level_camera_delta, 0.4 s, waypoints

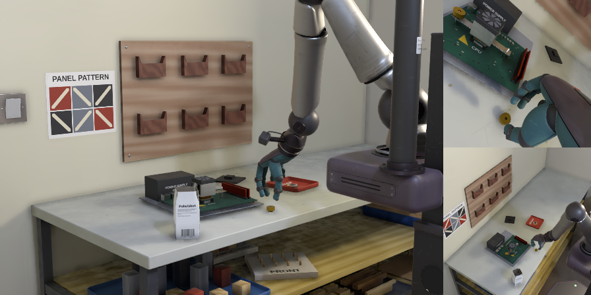R 129 394 1577, 0 100 0, -54 0 84, 34, tips 15 23 124, 24 71 125, 7 72 125, -10 40 66, -21 39 59. Base. Camera 445, 0 17 99, 100 0 0

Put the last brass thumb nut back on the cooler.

R502533500500501500499t500500500i500500500m500500500r500500499l500500500 B500500500
